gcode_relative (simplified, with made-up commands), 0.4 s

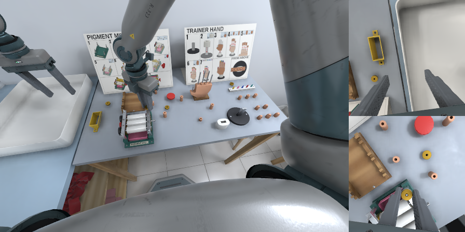R 489 47 84, 0 0 -100, -69 -72 0, 25. L 582 400 147, 1 0 -100, 2 100 0, 80. Camera 125 -10 500, 56 -11 -82, -19 -98 0

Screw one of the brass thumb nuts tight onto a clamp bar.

T1 G91 G1 X1.7 Y-0.1 Z-0.3 A0.2 B0.3 C50.9 S33.5
T2 G91 G1 X0.1 Y-0.2 Z0.0
